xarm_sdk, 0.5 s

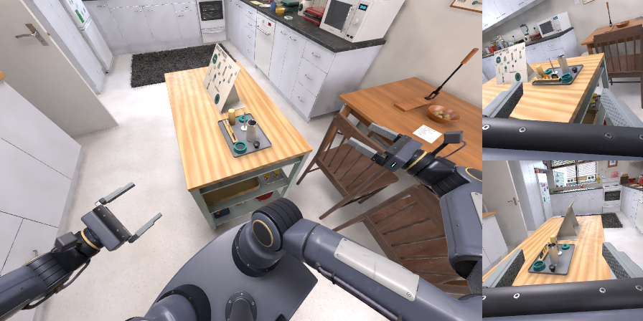R 60 -555 337, 99 -7 -7, -8 -100 -4, 110. L 347 59 233, 20 -98 -9, -90 -15 -40, 110. Base. Camera 26 -41 680, 46 -38 -80, -64 -77 0
right.set_servo_cartesian([59.7, -554.9, 336.6, -150.5, -85.5, -33.7])
right.set_gripper_position(850)
left.set_servo_cartesian([346.7, 58.9, 233.2, -102.6, -65.7, -157.1])
left.set_gripper_position(850)
base.move(0.0, 0.0, 0.0)

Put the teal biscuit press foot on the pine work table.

right.set_servo_cartesian([60.3, -560.4, 333.7, -148.2, -85.3, -36.0])
left.set_servo_cartesian([347.0, 53.1, 233.2, -103.1, -65.7, -156.7])
base.move(9.3, -115.7, -3.3)
